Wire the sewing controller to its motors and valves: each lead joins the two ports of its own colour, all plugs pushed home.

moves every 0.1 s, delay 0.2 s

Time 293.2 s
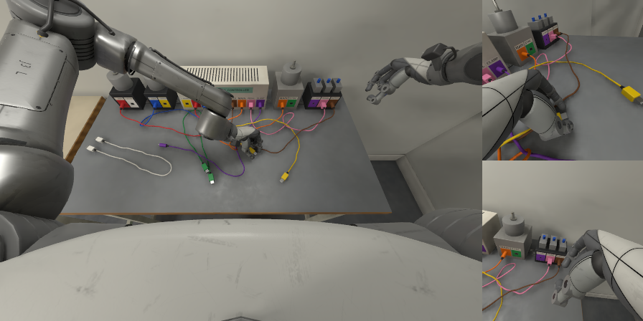C562 R596584356467594509525500597013t516530622i518571623m507547580r489544571e648513254 L513637335531591471433499426012t515469634i517429635m507453581r489457572e415535337 E500562

L491500508e498495499
Re499500503 L492501506e499497499
L494503503e500499500
L496505501e502502501
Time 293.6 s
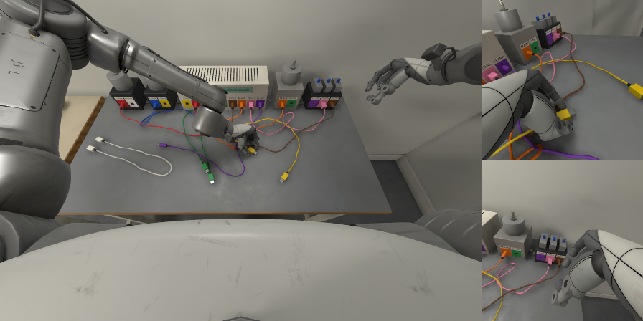C562 R596584356467594509525500597013t516530622i518571623m507547580r489544571e649513254 L510637338531591471433499426012t515469634i517429635m507453581r489457572e413534336 E500562

L498506500
Lt500503501
hold
hold
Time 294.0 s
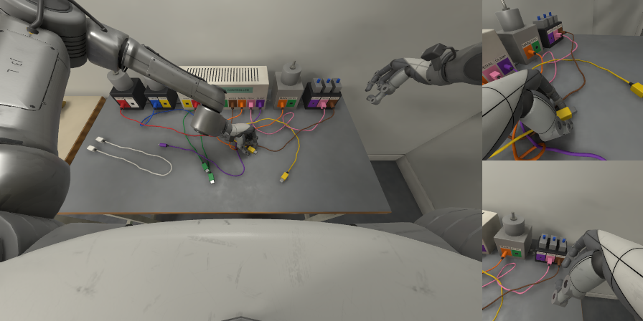C562 R596584356467594509525500597013t516530622i518571623m507547580r489544571e648513255 L509638339531591471433499426011t516468634i517429635m507453581r489457572e413533337 E500562

L496505502t499503501
L494505503t499504501i499499500
L494505504
hold
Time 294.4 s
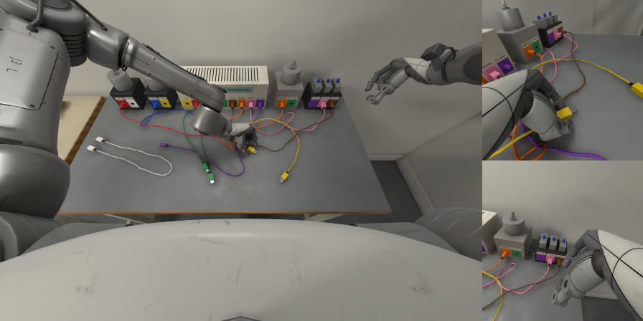C562 R596585356467594509525500597013t516530622i518571623m507547580r489544571e648513255 L508638339531590471433499426011t516468634i517430635m507453581r489457572e413533337 E500562

hold
Lt499505502i499498501
Lt499502501i499500500
L497506500t500498501i500504501
Lt501496500i501505500
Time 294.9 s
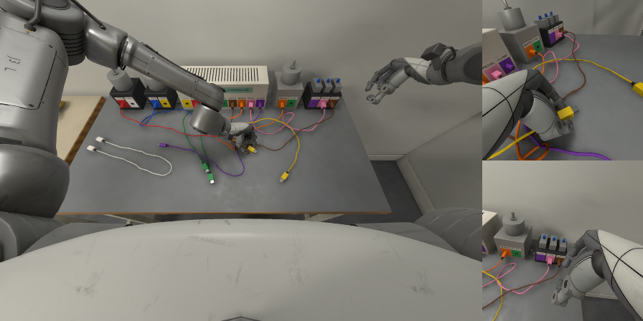C562 R596584356467594509525500597013t516530622i518571623m507547580r489544571e648513255 L508638340531590471433499426011t515468634i516430635m507453581r489457572e413532337 E500562

Li501506500
Lt501494500i501508499
Li500505500
Lt501492498i501510497m500500499r500500499
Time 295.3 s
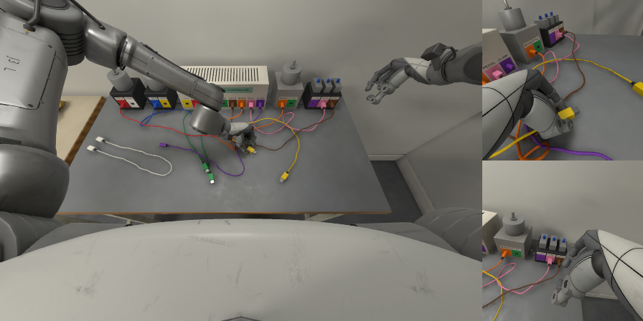C562 R596584356467594509525500597013t516530622i518571623m507547580r489544571e648513255 L507638340531590471433499426007t516466634i517433636m507453581r489457572e413532337 E500562

Lt502482494i503519493m500500496r500500497
Lt503474490i505526489
Lt503474491m500500496r500500497
Lt503474491m500500497r500500497
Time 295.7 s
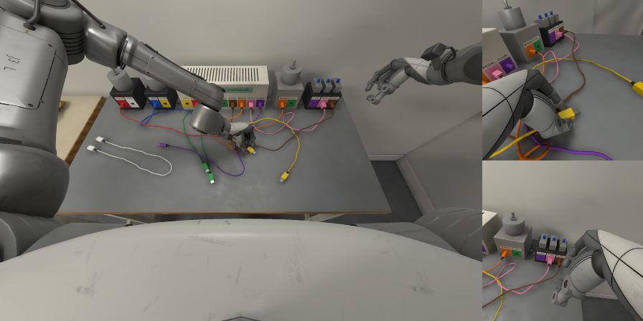C562 R596584356467594509525500597013t516530622i518571623m507547580r489544571e648513255 L507638340531590471433499426005t516466634i517436636m507453578r489456570e413532337 E500562

Lt503475491m500500497r500500497
Lt503475491m500500497r500500497
Lt503475491m500500497r500500497
L499504501t503475491m500500497r500499497
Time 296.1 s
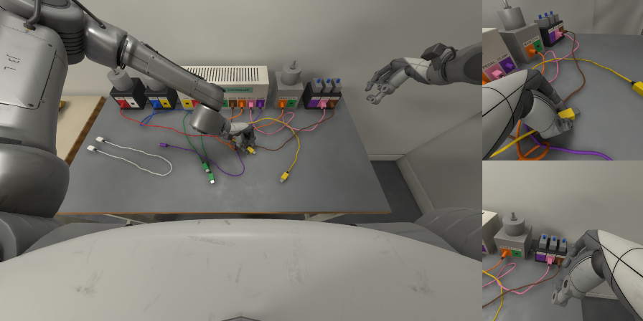C562 R596584356467594509525500597013t516530622i518571623m507547580r489544571e648513255 L507638339531590471433499426004t516465634i517437635m507452575r489456566e413532337 E500562

L499499501t503475491m500500497r500499497
L499492501t503475491m500500497r500499497
L499480500t503475491m500500497r500499498
L499469498501500499500t502481495i503517494m500499497r500499498
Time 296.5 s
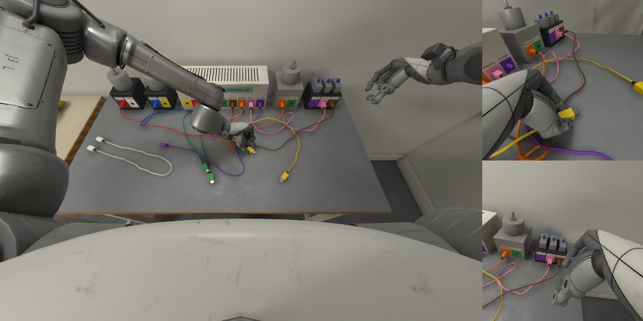C562 R596585356467594509525500597013t516530622i518571623m507547580r489544571e648513254 L507637339531591471433499426004t516465634i517437635m507452571r489455563e413531336 E500562

L500466497t501487497i502512497r500499499
L500469498t501487497r500498499
L499481499t501487497i502513496
Lt501487496i502514495
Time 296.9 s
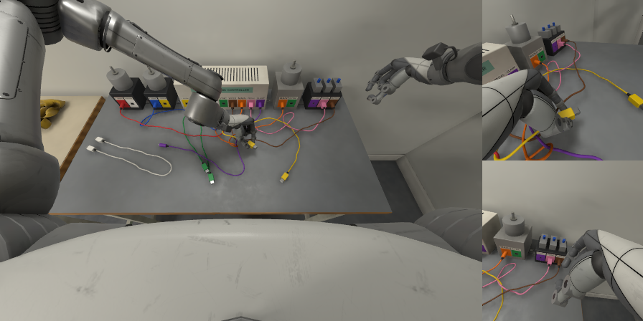C562 R596584356467594509525500597013t516530622i518571623m507547580r489544571e648513254 L507625339531591472433500426005t516465635i517436636m507451568r489454560e412522334 E500562

L499499499t502484495i503516494
Lt502481494i503518493
Lt502479493i503520492
Lt503477492i503523491
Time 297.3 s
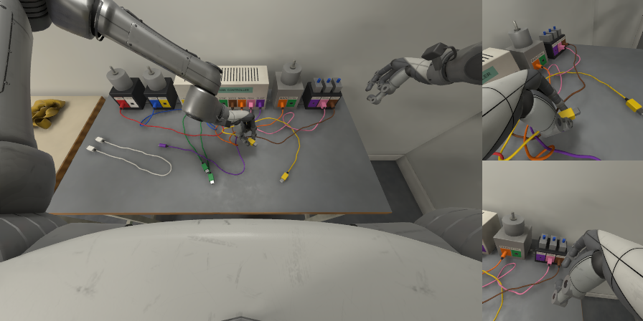C562 R596584356467594509525500597013t516530622i518571623m507547580r489544571e648513254 L507622339531591472433500426005t516465635i518436636m507451568r489453560e413517333 E500562

Lt503476492
Lt503474491i504525490
Lt503474490
Lt503474490i503526489
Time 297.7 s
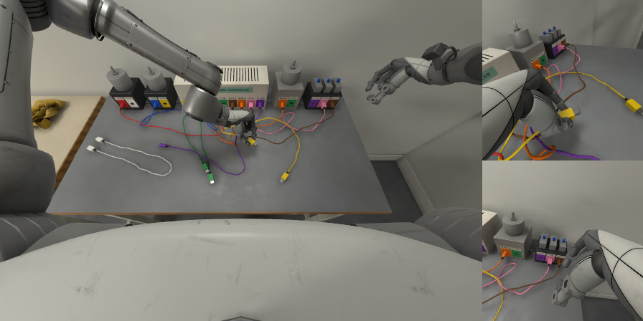C562 R596584356467594509525500597013t516530622i518571623m507547580r489544571e648513254 L507622339531591472433500426005t516464635i518436636m507451568r489453560e413517333 E500562

Lt503475491
Lt503475491
Lt503475491
L499497499t503471488i503530486r500501500
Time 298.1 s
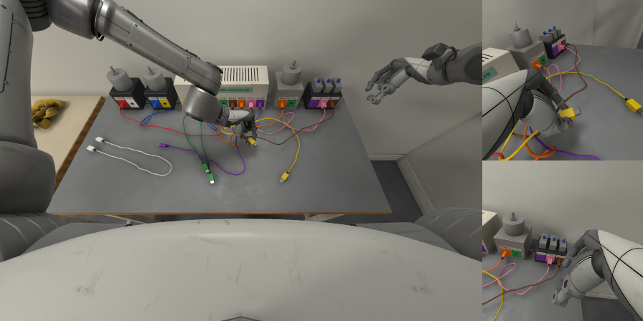C562 R596584356467594509525500597013t516530622i518571623m507547580r489544571e648513254 L507622339531591472433500426004t516464635i519436636m507451568r489453560e413517333 E500562

L500487496500497500500t504466485i504535483
L500476494500492500500t504465484i505535482
L497476493500481500500t504465484e477508494
L494483494500472500500t504464484i506536482e474526497
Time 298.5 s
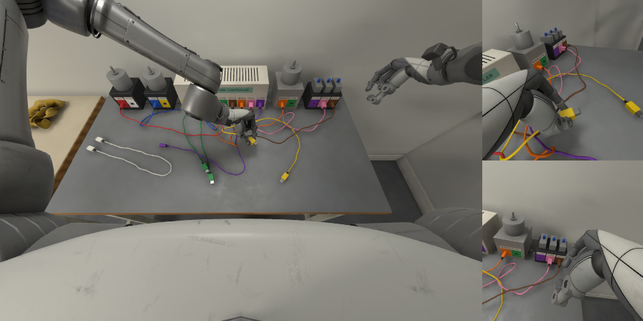C562 R596585356467594509525500597013t516530622i518571623m507547580r489544571e648513254 L508619338532591472435500424004t516464635i518436636m507451568r489454560e412515333 E500562

L491488497500466500500t505465484e482532501
L490490498501465500500t505464484e497527505
L491492498501465500500t505464484e511524508
L492494497500465500500t505464484e522520511
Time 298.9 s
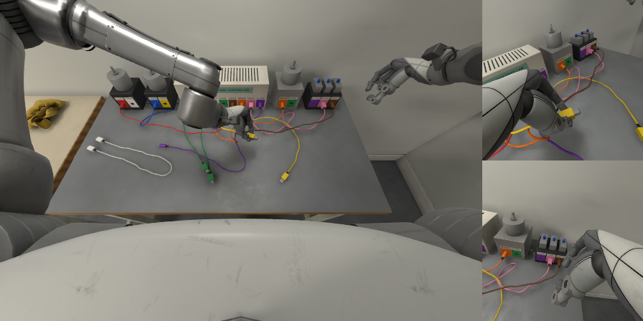C562 R596585356467594509525500597013t516530622i518571623m507547580r489544571e649513254 L506612338540591487471499404004t516463635i517436636m507451568r489454560e403523331 E500562

L491495497500465500500t505464484e531517512
L490495498500465500500t505465484i507537481e536515512
L490497498500464501500t504465484
L489497499500464501500t504465484
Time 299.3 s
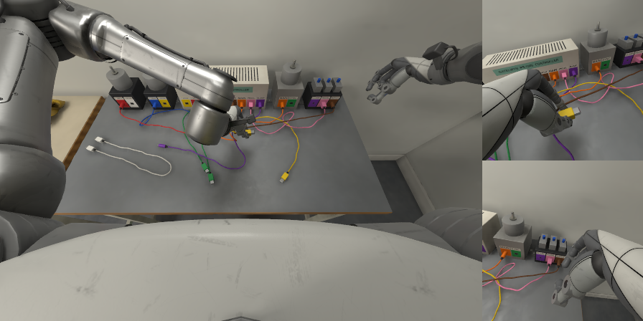C562 R596584356467594509525500597013t516530622i518571623m507547580r489544571e648513254 L502609338542590508520500402003t516463634i518436637m507451568r489454560e409530335 E500562

L489497499500465501500t504465484e543501508
L489498499500465501500t504465484e546484506
L490498500500465501500t504465484e548477502
L489499500500464501500t504465484e541478500
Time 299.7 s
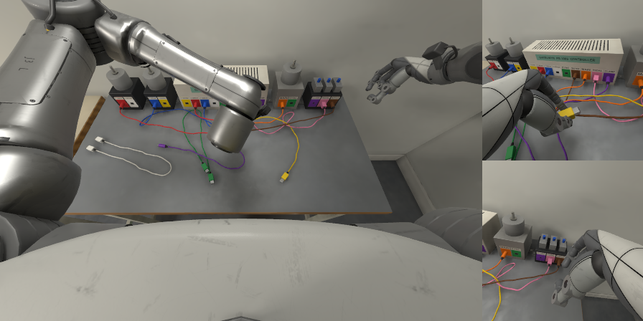C562 R596584356467594509525500597013t516530622i518571623m507547580r489544571e648513254 L497608339533590527564499423003t516463635i517436637m507451568r489454560e424534339 E500562

L488498502500464501500t504465484e536477497
L487498503500465501500t504465484e532476495
L486499503499465501500t504465484e526476494
L486499503499465501500t504465484e521478494
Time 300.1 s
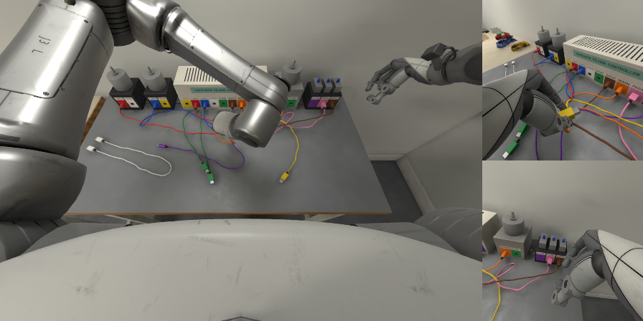C562 R596585356467594509525500597013t516530622i518571623m507547580r489544571e648513254 L492608341516590540593500464004t516463635i517436636m507451568r489454560e440525339 E500562

L485499504499466500500t504465484e515481494
L484500505500466500500t504465484e504494498
L482500506500466500500t504465484e491508503
L480501507499466500500t504465484e484515505
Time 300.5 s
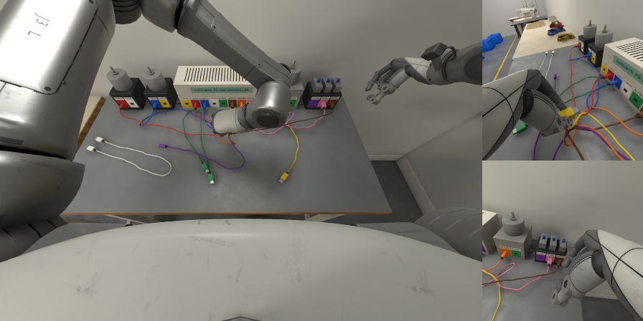C562 R595584356467594509525500597013t516530622i518571623m507547580r489544571e648513254 L485608343494590542599500514004t516463635i517436636m507451567r489454560e449515337 E500562

L476503508499467500500t504465484e479515505
L473504509499469500500t504465484
L466505511500478500500t504465484
L459507513500488500500t504465484
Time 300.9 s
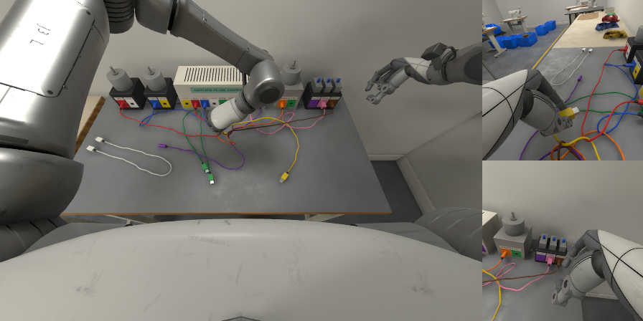C562 R595585356467594509525500597013t516530622i518571623m507547580r489544571e648513254 L476609346475591534581500559004t516463635i517436636m507451567r489454560e444519338 E500562

L455508514t504465484
L455508514t504465484
L455509514t504465484
L456510514t504465484
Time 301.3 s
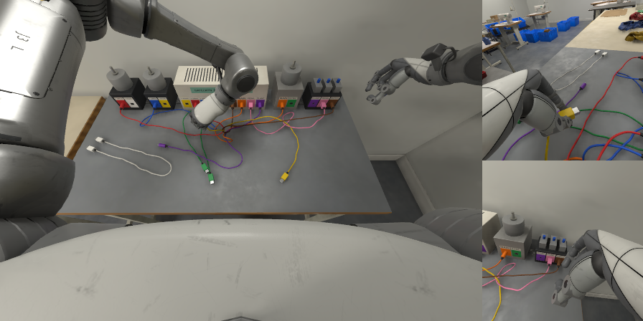C562 R596585355467594509525500597013t516530622i518571623m507547580r489544571e648513254 L460613352470591529570500572004t516463635i517436636m507451567r489454560e430522338 E500562

L456511514t504465484
L455511515t504465484
L455511514t504465484
L457512513t504465484
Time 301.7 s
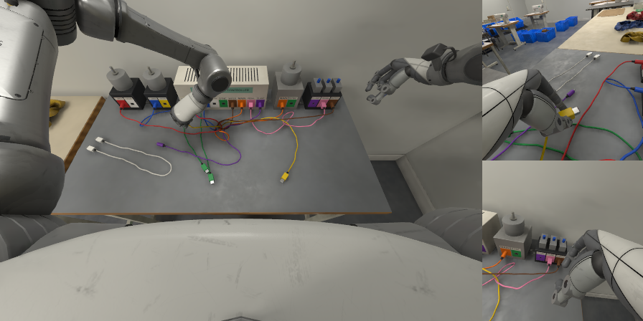C562 R596585355467594509525500597013t516530622i518571623m507547580r489544571e648513254 L442617358470591529570500571004t516463635i517436636m507451567r489454560e416523336 E500562

L461511512t504465484
L465510511t504464484
L472508508t504464484
L480506506t504465484
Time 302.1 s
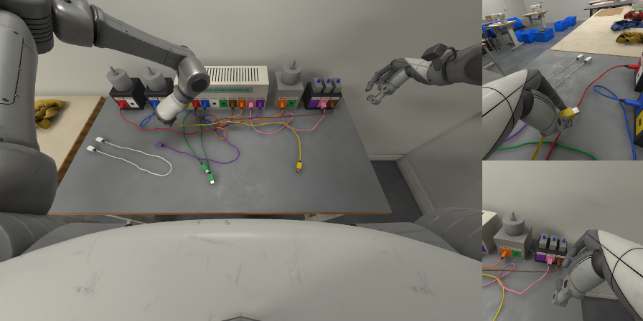C562 R596585355467594509525500597013t516530622i518571623m507547580r489544571e648513254 L425622364470591529570500571004t516463635i517436636m507451567r489454560e406525333 E500562

L488503503t504465484
Lt504465484
Lt504464484
Lt504464484
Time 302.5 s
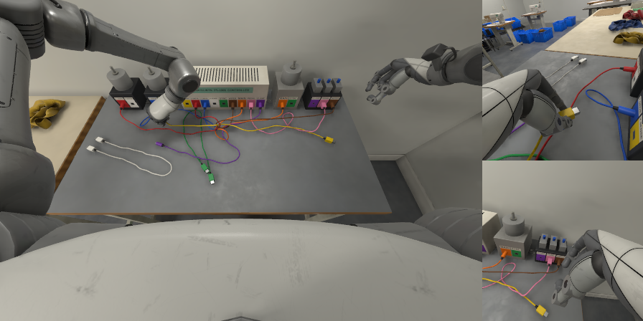C562 R596585355467594509525500597013t516530622i518571623m507547580r489544571e649513254 L418625366470591529570500571004t516463635i517436636m507451567r489454560e402527331 E500562

Lt504465484
Lt504465484
Lt504465484
L499496500500501500500t504464484
L496485502500508500500t504464484
L492475505500517500500t504465484
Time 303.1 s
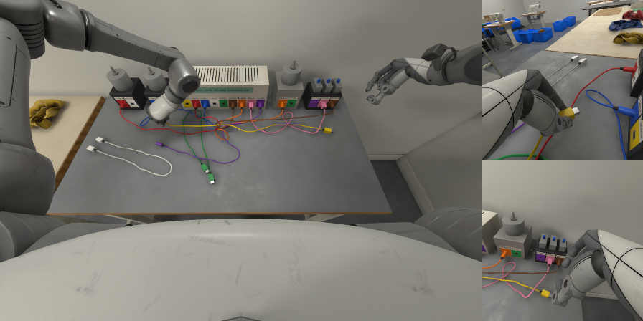C562 R596585356467594509525500597013t516530622i518571623m507547580r489544571e648513254 L418625366470591529570500571004t516463635i517436636m507451567r489454560e402526331 E500562

L489476508501525500500t504465484
L487484510501530500500t504464484
L486494512500533500500t504464484
L487503515500532500500t504464484
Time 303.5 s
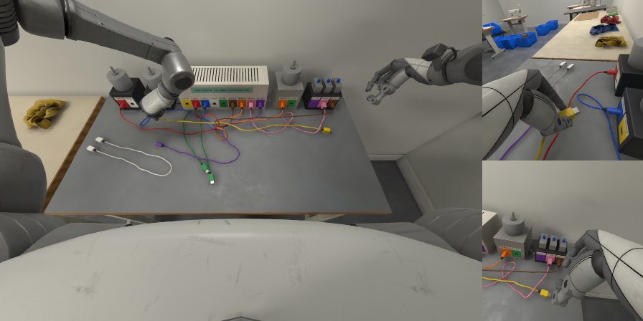C562 R596585355467594509525500597013t516530622i518571623m507547580r489544571e648513254 L416617369477591535584500554004t516463635i517436636m507451567r489454560e398519328 E500562

L489514519501526500500t504464484
L491521522501519500500t504464484
L495524521t504464484
L497524517500503500500t504464484
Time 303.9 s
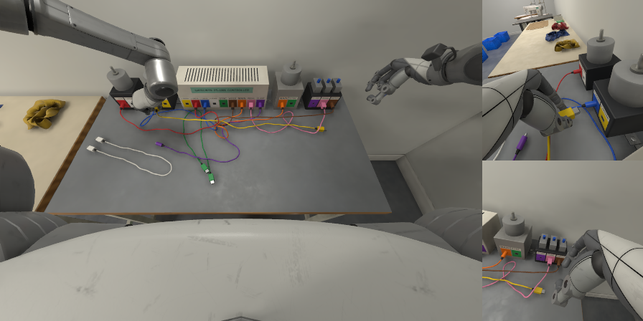C562 R596585356467594509525500597013t516530622i518571623m507547580r489544571e649513254 L412618376494591542599500514004t516463635i517436636m507451567r489454560e391515323 E500562

L499520511t504464484
L499514507t504464484
L499507503501500500500t504464484
Lt503464484
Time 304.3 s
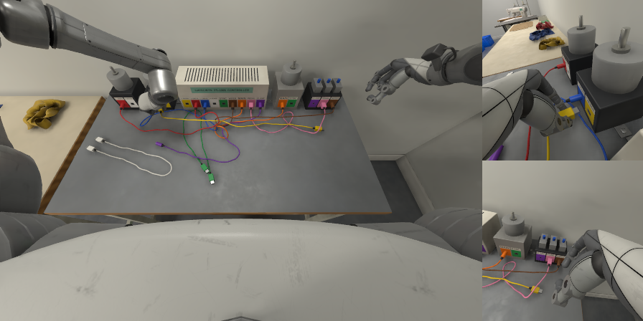C562 R596585356467594509525500597013t516530622i518571623m507547580r489544571e649513254 L411628383498591542600500505004t516463635i517436636m507451567r489454560e393522325 E500562

Lt503464484
Lt503464484
L499499500500501500500t503464484
L500500503500506500500t503464484
L500500505500510500500t503464484
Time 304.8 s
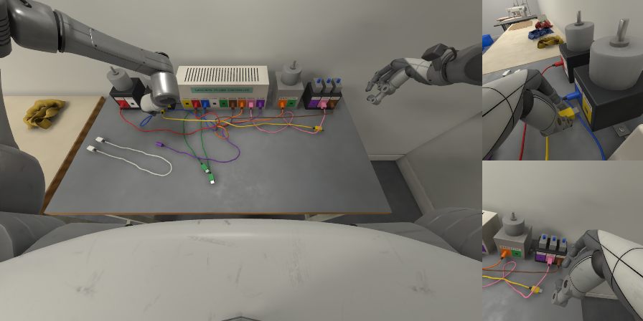C562 R596585356467594509525500597013t516530622i518571623m507547580r489544571e649513254 L411630384498591542600500505004t516463635i517436636m507451567r489454560e393523326 E500562

L500500505t503464484
L499499504t503464484
L499499503t503464484
L499499502t503464484
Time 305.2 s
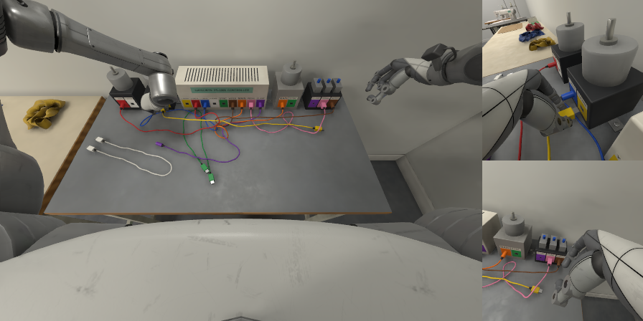C562 R596585356467594509525500597013t516530622i518571623m507547580r489544571e649513254 L411630386502591542600500496004t516463635i517436636m507451567r489454560e393523326 E500562

L499499501t503464484
Lt503464484
L498501500t503464484
L497503500t503464484
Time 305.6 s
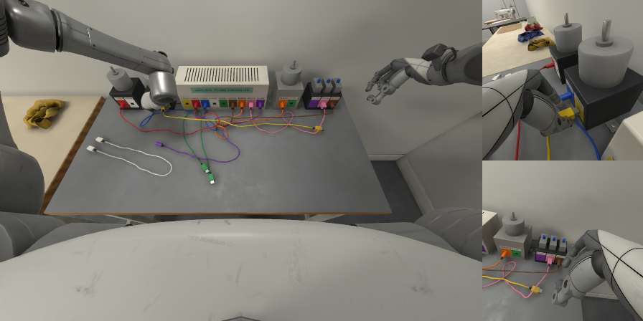C562 R596585356467594509525500597013t516530622i518571623m507547580r489544571e649513254 L411630388502591542600500496004t516463635i517436636m507451567r489454560e393523326 E500562

L497503500t503464484
L498501500t503464484
L499499501t503464484
L499498502t503464484
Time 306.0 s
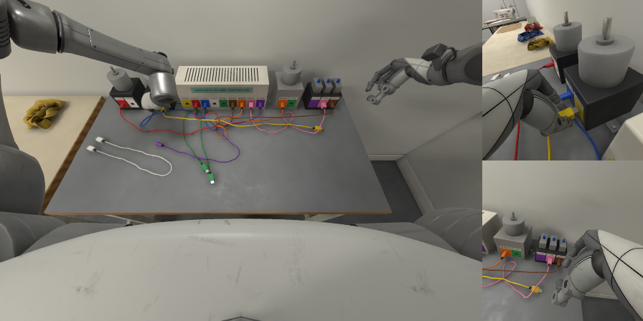C562 R596585356467594509525500597013t516530622i518571623m507547580r489544571e649513254 L411630388502591542600500496004t516463635i517436636m507451567r489454560e393524326 E500562

Lt503464484
Lt503464484
Lt503464484
Lt503464484
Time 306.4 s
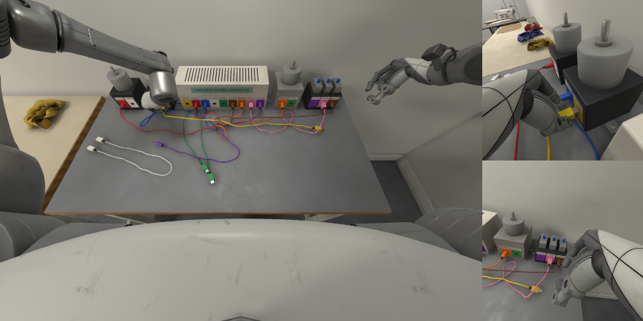C562 R596585356467594509525500597013t516530622i518571623m507547580r489544571e648513254 L411630389502591542600500496004t516463635i517436636m507451567r489454560e393524326 E500562

Lt503464484
Lt503464484
Lt504460480i508540478
Lt506453474i510546471
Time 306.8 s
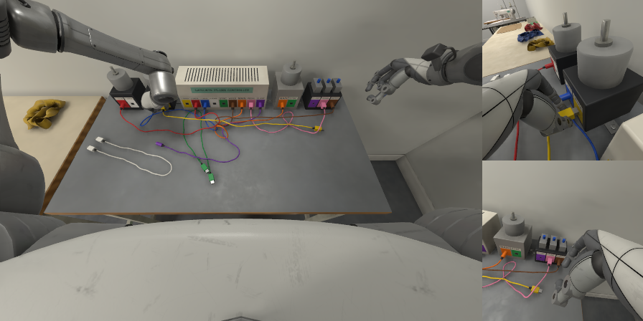C562 R596585356467594509525500597013t516530622i518571623m507547580r489544571e649513254 L411630389502591542600500496004t516464635i517436636m507451567r489454560e393524326 E500562

L499500501t506452473i511547470
L499500503t506452473i511548469
L499499505t506453473
L499499508t506454473
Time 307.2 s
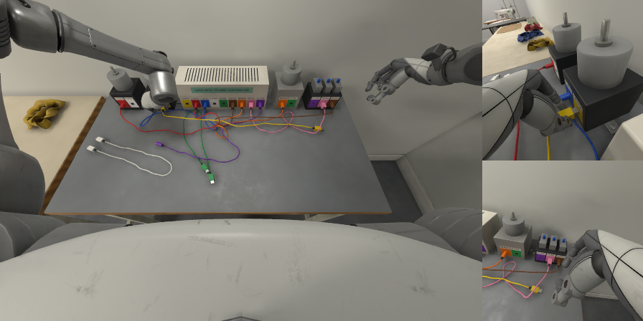C562 R596585356467594509525500597013t516530622i518571623m507547580r489544571e649513254 L411630389502591542600500496003t516463634i517436636m507451568r489454560e393524326 E500562

L499499510t506454473
L499500511t506454474
L499499512501501500500t506454474
L498500511t507454473
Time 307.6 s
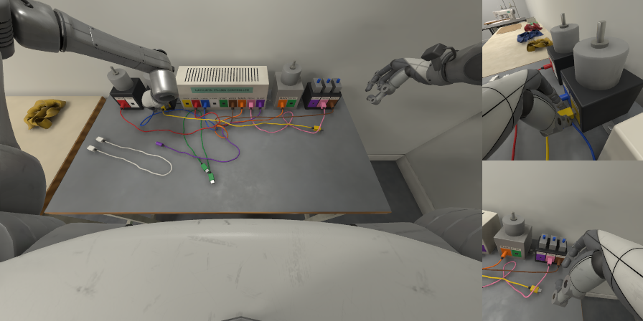C562 R596585356467594509525500597013t516530622i518571623m507547580r489544571e648513255 L411630391501591542600500496003t517462634i517435636m507451568r489454560e394524327 E500562

L497502509t507454473
L497503506t507453473
L497504506t507453473
L497503504t507453473
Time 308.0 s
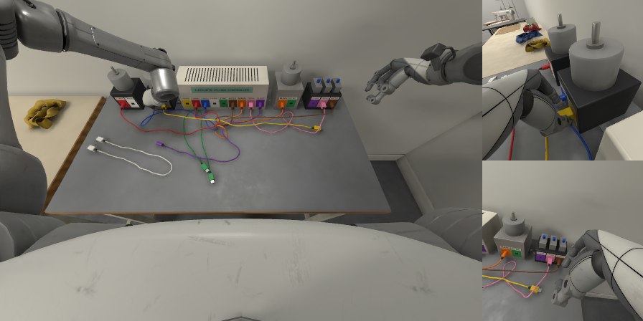C562 R596585356467594509525500597013t516530622i518571623m507547580r489544571e648513255 L411630392501591542600500496003t516462634i517435636m507451568r489454560e394525328 E500562

L498501501t507453473
L498500500t507454473
L498499499t507454473
Lt507454473
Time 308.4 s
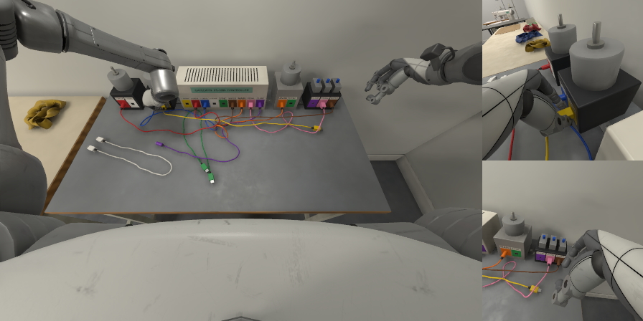C562 R596585356467594509525500597013t516530622i518571623m507547580r489544571e648513255 L411630392501591542600500496003t517462634i517435636m507451568r489454560e394525328 E500562

Lt507454473
Lt507454473
Lt507454473
Lt505461481i509541478
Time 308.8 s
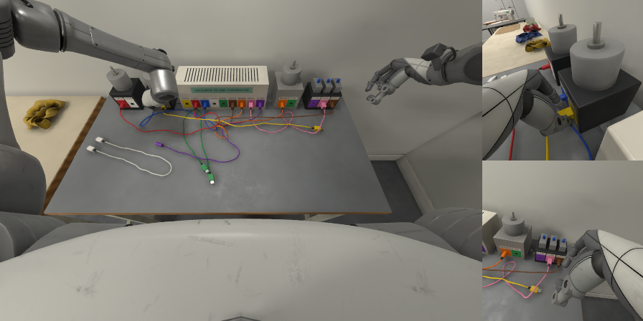C562 R596585356467594509525500597013t516530622i518571623m507547580r489544571e648513254 L411630391502591542600500496003t517462634i517435636m507451568r489454560e394524327 E500562

Lt502484495i503517495
Lt500501500i500499500
hold
hold
L500500499t500499499i500499500
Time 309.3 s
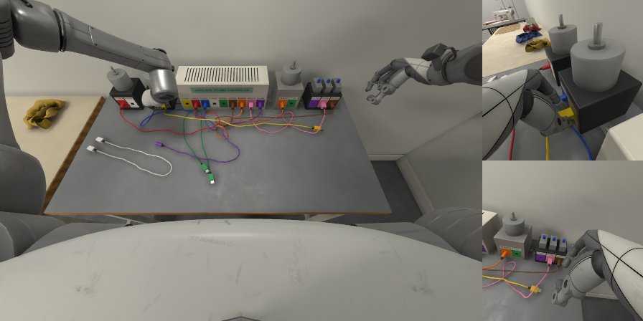C562 R596585356467594509525500597013t516530622i518571623m507547580r489544571e649513254 L411630391502591542600500496006t516465635i517434636m507451568r489454560e394524327 E500562

Lt500500499i499497500
Lt499504499i499494499m500500502r500501503
Lt499506499i499494499m500503505r500502506
Lt499505500i500497500m500500506r500503507
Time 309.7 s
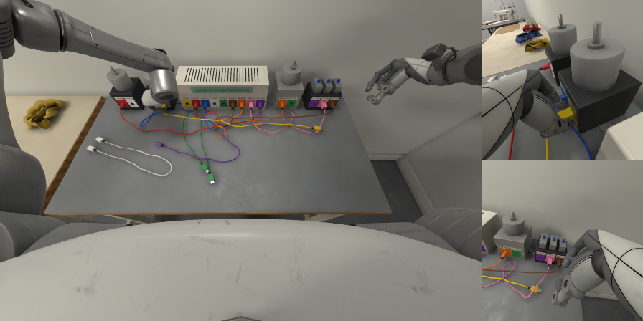C562 R596585356467594509525500597013t516530622i518571623m507547580r489544571e649513254 L411630391502591542600500496008t516466634i516432636m507451568r489454560e394524327 E500562

Lt500502500m500503506r500502507
Li500502500m500500507r500501505
Lt500499500r500500504
L499499499m500499504
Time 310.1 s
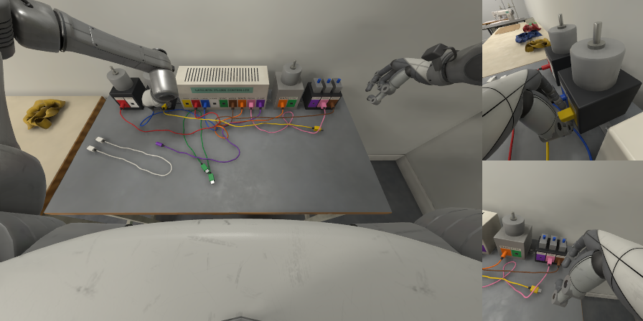C562 R596585356467594509525500597013t516530622i518571623m507547580r489544571e649513254 L411630391502591542600500496015t515471634i516427636m507454574r489457568e394524327 E500562

hold
L499497497m500499502
L499495494e500496499
L499491490e500492498
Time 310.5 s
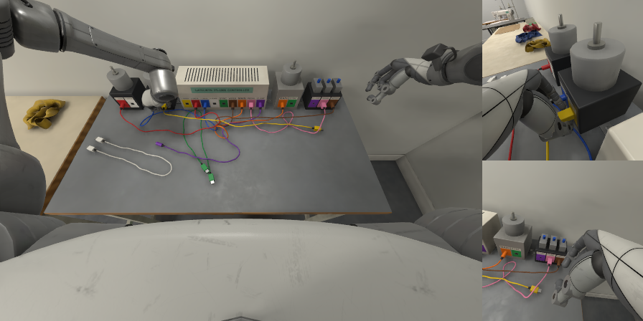C562 R596585356467594509525500597013t516530622i518571623m507547580r489544571e649513254 L411630391502591542600500496013t515470634i516429636m507453579r489457571e394524326 E500562

L499487486
L498483481
L498480478
L498482480
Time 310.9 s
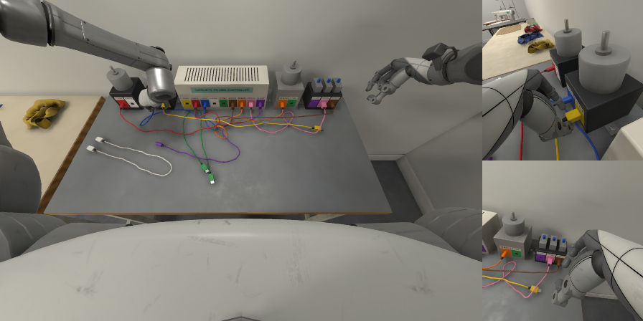C562 R596584355467594509525500597013t516530622i518571623m507547580r489544571e649513253 L411625387502590543600500496014t515470634i516429636m507453580r489457571e393520325 E500562

L498485484
L499492490
hold
L499499499
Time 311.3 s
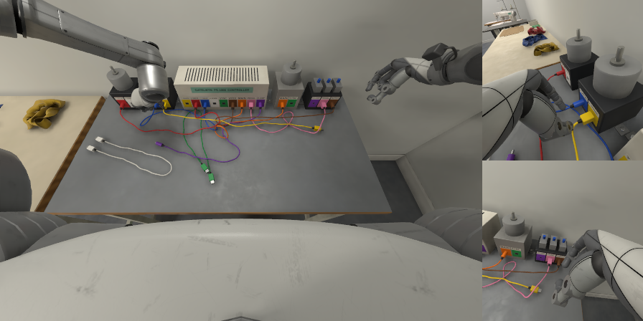C562 R596584356467594509525500597013t516530622i518571623m507547580r489544571e649513254 L410619380502590543600500496014t515470634i516429636m507453580r489457571e389514321 E500562

hold
L500498498
L511493492
L524485487
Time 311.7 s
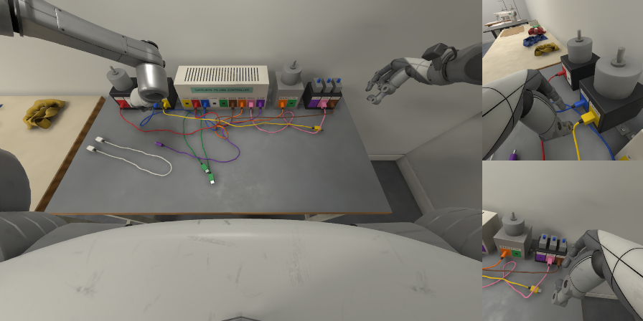C562 R596584356467594509525500597013t516530622i518571623m507547580r489544571e649513254 L410618379502591542600500496014t515470634i516429636m507453580r489457571e388514320 E500562

L538481486500508500500
L547481487500518500500e516484504
L552484490500524500500e518484505
L553486493500527500500e518486505
